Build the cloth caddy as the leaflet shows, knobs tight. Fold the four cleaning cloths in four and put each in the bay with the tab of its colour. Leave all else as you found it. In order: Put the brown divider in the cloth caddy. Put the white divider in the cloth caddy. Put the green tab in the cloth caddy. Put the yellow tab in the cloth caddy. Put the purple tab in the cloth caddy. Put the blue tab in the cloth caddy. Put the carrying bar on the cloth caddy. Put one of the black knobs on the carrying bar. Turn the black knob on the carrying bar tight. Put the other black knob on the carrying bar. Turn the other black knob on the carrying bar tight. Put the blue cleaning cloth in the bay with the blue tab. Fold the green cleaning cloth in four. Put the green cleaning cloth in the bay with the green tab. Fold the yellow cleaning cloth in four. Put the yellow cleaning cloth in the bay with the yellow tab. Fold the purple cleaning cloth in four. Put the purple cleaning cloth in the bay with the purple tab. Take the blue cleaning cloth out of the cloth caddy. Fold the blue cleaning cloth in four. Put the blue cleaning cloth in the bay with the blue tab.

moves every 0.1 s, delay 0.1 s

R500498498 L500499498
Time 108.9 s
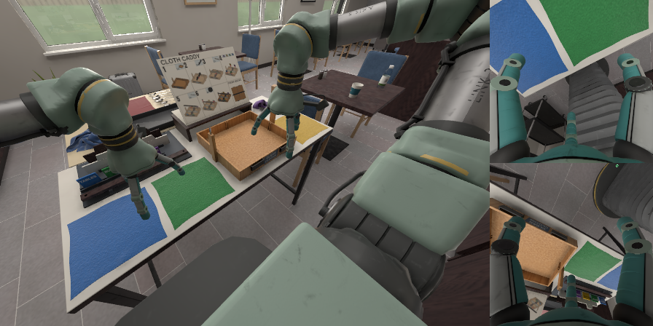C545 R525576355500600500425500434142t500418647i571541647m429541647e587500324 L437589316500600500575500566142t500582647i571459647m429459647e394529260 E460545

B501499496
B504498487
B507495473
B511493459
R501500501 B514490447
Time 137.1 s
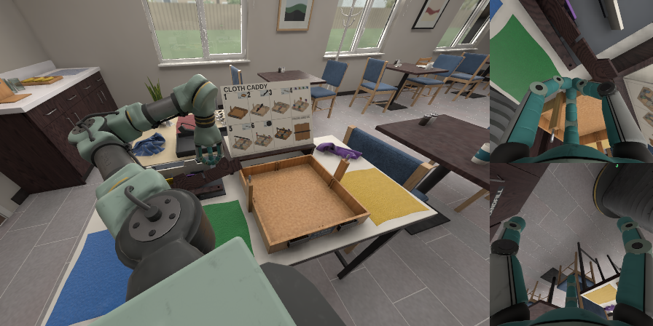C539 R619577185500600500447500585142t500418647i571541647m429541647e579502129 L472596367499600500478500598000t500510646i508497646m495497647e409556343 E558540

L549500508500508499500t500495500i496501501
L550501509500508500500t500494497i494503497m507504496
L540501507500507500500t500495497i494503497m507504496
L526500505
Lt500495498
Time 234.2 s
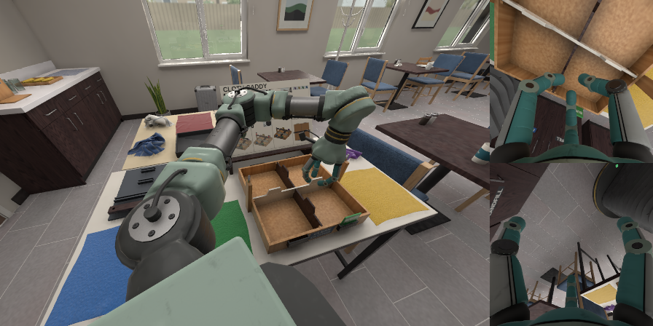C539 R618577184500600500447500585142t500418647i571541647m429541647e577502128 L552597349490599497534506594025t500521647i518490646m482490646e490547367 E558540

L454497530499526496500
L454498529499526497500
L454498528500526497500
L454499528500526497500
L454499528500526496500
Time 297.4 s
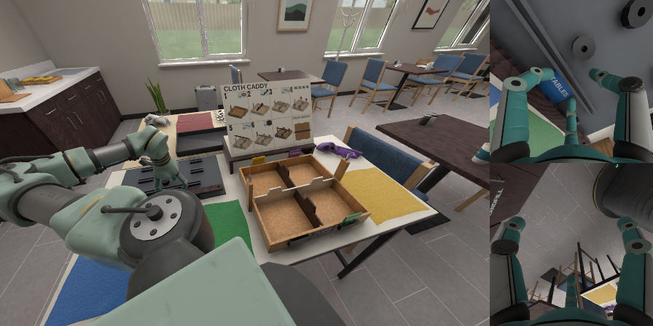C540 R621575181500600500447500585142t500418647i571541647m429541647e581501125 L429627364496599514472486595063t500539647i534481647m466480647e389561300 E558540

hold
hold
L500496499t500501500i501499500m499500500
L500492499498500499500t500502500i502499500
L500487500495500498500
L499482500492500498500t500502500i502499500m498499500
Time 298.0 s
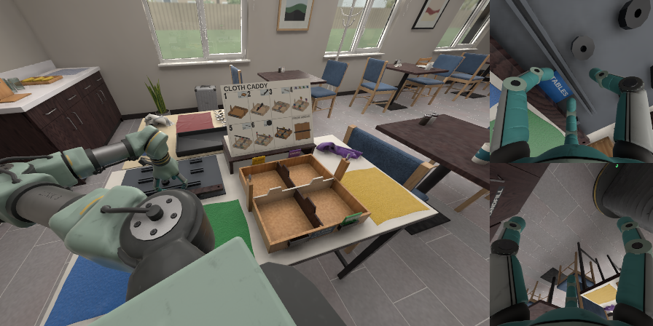C540 R621575181500600500447500585142t500418647i571541647m429541647e581501125 L429626364496599515472485595064t500540647i535480647m465480647e389561300 E558540

L499478500491500497500
L499477500491500497500t500502500i502499500m498499500e504485513
L499480500492500497500e503489511
L500484500493500498500
hold
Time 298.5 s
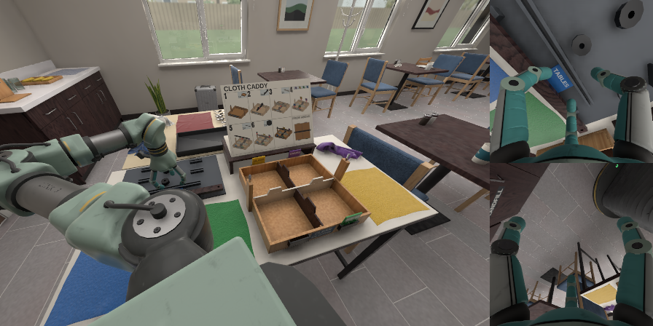C540 R622575181500600500447500585142t500418647i571541647m429541647e581501125 L429619364499600503472497596069t500543647i537479647m463479647e390555304 E558540

L499494499
hold
hold
hold
hold
Lt500506501i505497501m495497501
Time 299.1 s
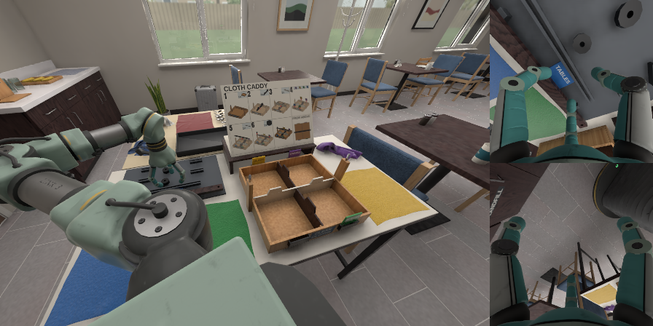C540 R621575181500600500447500585142t500418647i571541647m429541647e581501125 L429617364500600500472500596069t500543647i537479647m463479647e391554305 E558540

Lt500518503i516491503m484491503
Lt500530502i526485501m474485501
Lt500531499i528484499m473484499
Li519489497m480489497
Lt500510497
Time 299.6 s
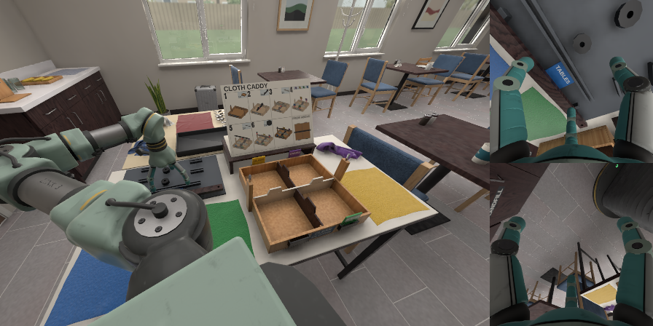C540 R621575181500600500447500585142t500418647i571541647m429541647e581501125 L429617364500600500472500596140t500579648i568461648m433461648e391554305 E558540

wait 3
Lt500499500m501500500
hold
Lt500498501i499500500
L500500500t500494502i494503502m505503502
Lt500496500i497501500m502501500
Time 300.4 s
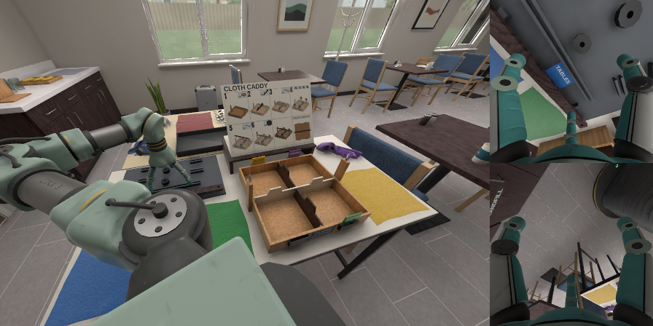C540 R622575181500600500447500585142t500418647i571541647m429541647e581501125 L429617364500600500472500596142t500580647i570460647m430460647e391554305 E558540

L500501500t500495501i493504502m507504502
L499501499t500487503i482511504m518511504
L499501499t500498499i498501499m501501499
L499502499t500501498i502499497m497498497
L499502499t500503497i505497496m494496496
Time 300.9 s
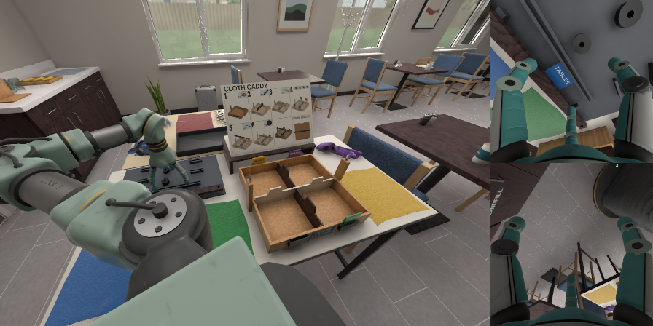C540 R622575181500600500447500585142t500418647i571541647m429541647e581501125 L429618364500600500472500596117t500569649i556467650m443467650e391554305 E558540

L499502499t500495499i500500498m502501498
L500503499i497502500m503502500
L500503499t500494500i493504500m506504500
L500504499i496503500m504502500
L500503500t500494500i494504500m506504500
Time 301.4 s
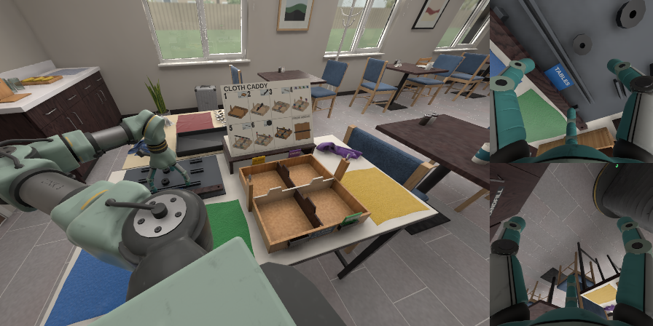C540 R621575181500600500447500585142t500418647i571541647m429541647e581501125 L429619364500600500472500596116t500566646i557467647m442467647e391555305 E558540

L499503500t500492500m508505500
L499503500t500492500i493504500m507504500
Lt500493500i496502500m504502500
L499502499t500494500i496502500m504502500
L500502499t500494500i496502500m504502500
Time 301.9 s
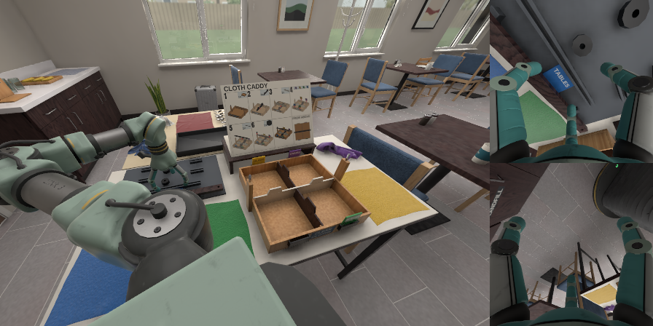C540 R621575181500600500447500585142t500418647i571541647m429541647e581501125 L429621364500600500472500596098t500556646i550471647m450471647e391556305 E558540

L500502499t500494500i496502500m504502500
Lt500501500i496502500m504502500
L499501499t500501500i496502500m504502500
Lt500497500i495503500m504502500
Lt500487498i486508498m514508498
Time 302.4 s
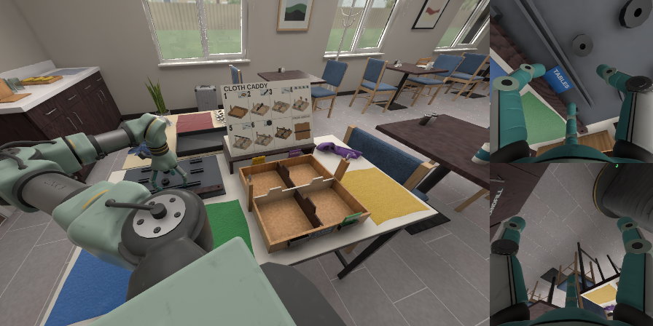C540 R622575181500600500447500585142t500418647i571541647m429541647e581501125 L429622364500600500472500596087t500552647i544474647m456475647e391556305 E558540

Lt500497500i496502500m504502500
Li501499500m499499500
Li505497501
hold
hold
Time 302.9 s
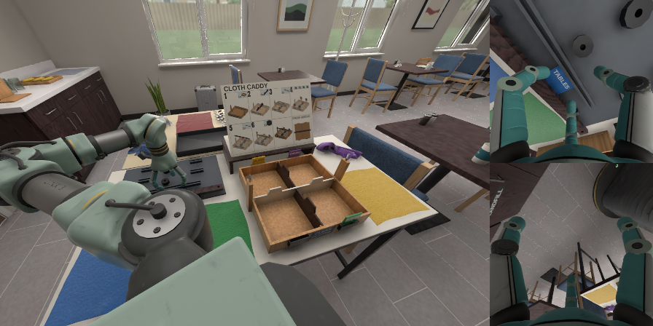C540 R622575181500600500447500585142t500418647i571541647m429541647e581501125 L429622364500600500472500596077t500547646i540477646m460477647e391556305 E558540

Lm499500500
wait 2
L501495496t500504500i504498500m496498500
L502491493
L503487488t500511500i510494500m490494500
L504486483
L506487476
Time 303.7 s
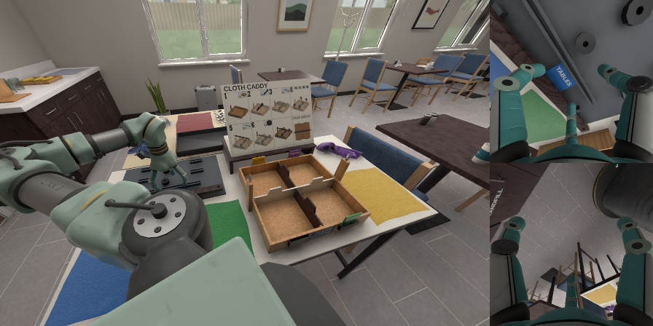C540 R622575180500600500447500585142t500418647i571541647m429541647e581501125 L430619362500600500472500596098t500558647i549471647m451471647e390555304 E558540

L508490471e493501481
L509494467
L509497466
L508501469
L507504474
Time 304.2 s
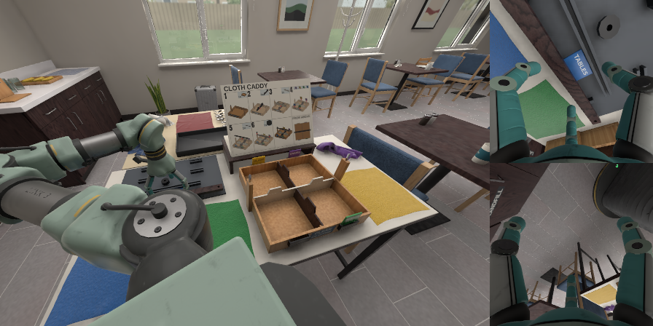C540 R621575181500600500447500585142t500418647i571541647m429541647e581501125 L433617351500600500472500596103t500560647i551470647m448470647e388555296 E558540

L505509482
L503512488
L501515494
L500516497
L500516499
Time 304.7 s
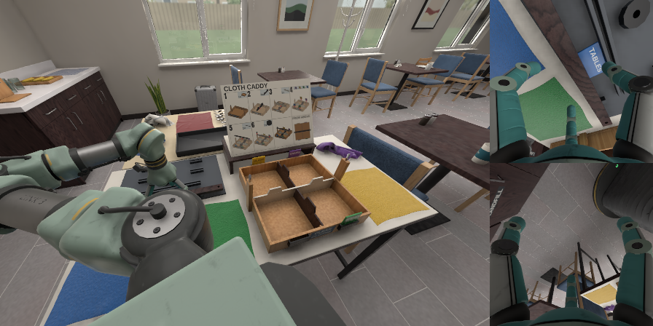C540 R621575181500600500447500585142t500418647i571541647m429541647e581501126 L434621346500600500472500596103t500560647i551470647m448470647e387557294 E558540

L500515499
L500513500
L499510499
L499506500
hold
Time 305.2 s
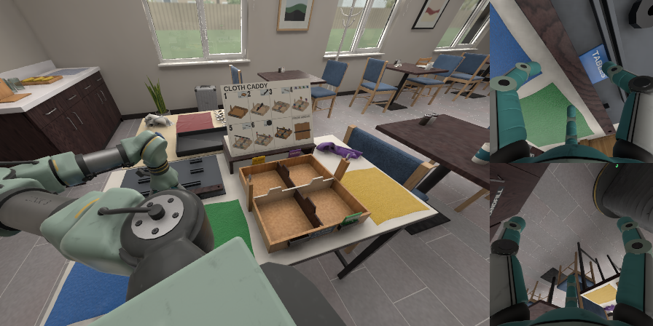C540 R622575181500600500447500585142t500418647i571541647m429541647e581501125 L434627346500600500472500596103t500560647i551470647m448470647e388560294 E558540

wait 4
L500500499
L500501499
L500502499e500506499
L499503499
L499503499
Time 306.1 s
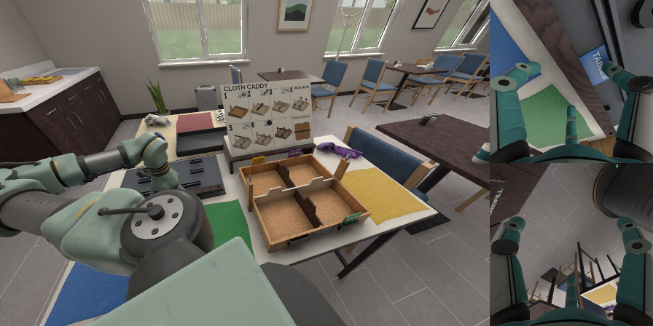C540 R621575181500600500447500585142t500418647i571541647m429541647e581501125 L434628346500600500472500596103t500560647i551470647m448470647e388560294 E558540

hold
L499502500
hold
hold
hold
